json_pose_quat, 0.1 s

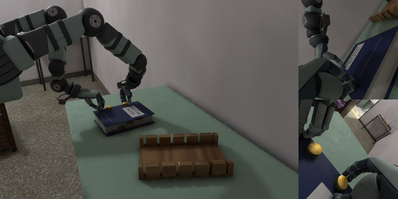R 538 -69 58, -1 0 -100, 8 100 0, 34, tips 13 16 104, 20 63 105, 5 62 105, -8 34 55. L 412 -52 54, 34 -19 -92, -79 47 -39, 0, tips 11 -41 102, 17 -44 106, 4 -42 103, -10 -42 102. Base. Camera 30 -984 488, 53 76 -37, 81 -58 -4
{"right": {"position": [0.538, -0.069, 0.058], "rotation": [0.006, -0.040, -0.999, 0.000], "gripper": 0.034, "thumb": [0.013, 0.016, 0.104], "index": [0.020, 0.063, 0.105], "middle": [0.005, 0.062, 0.105], "ring": [-0.008, 0.034, 0.055]}, "left": {"position": [0.412, -0.052, 0.054], "rotation": [0.102, -0.488, 0.850, -0.171], "gripper": 0.000, "thumb": [0.011, -0.041, 0.102], "index": [0.017, -0.044, 0.106], "middle": [0.004, -0.042, 0.103], "ring": [-0.010, -0.042, 0.102]}, "base": [0.000, 0.000, 0.000]}

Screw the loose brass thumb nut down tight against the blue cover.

{"right": {"position": [0.533, -0.065, 0.057], "gripper": 0.033, "index": [0.020, 0.062, 0.105], "middle": [0.005, 0.063, 0.105]}, "left": {"position": [0.410, -0.051, 0.042], "rotation": [0.096, -0.489, 0.851, -0.162], "thumb": [0.014, -0.048, 0.099], "index": [0.016, -0.033, 0.102], "middle": [0.004, -0.039, 0.103], "ring": [-0.010, -0.043, 0.102]}}
